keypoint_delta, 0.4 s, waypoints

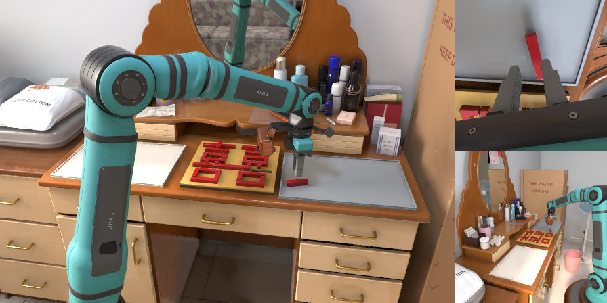R 204 637 1052, -1 100 0, 11 0 -99, 26. Camera 696, -1 48 88, 100 2 0

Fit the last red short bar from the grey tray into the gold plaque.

R512510495500499499503499500
